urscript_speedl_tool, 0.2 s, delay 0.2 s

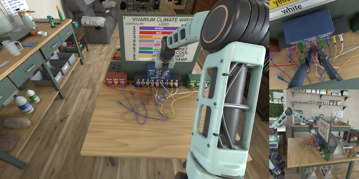R 162 515 659, 1 93 37, 100 0 -3, 17. Base. Camera 669, 0 70 72, 100 0 0

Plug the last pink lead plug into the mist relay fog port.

speedl(in_tool([0.000, 0.000, 0.000, 0.00, 0.00, 0.00]), a=5)
rq_move(255)
set_base([0.000, 0.000, 0.00])
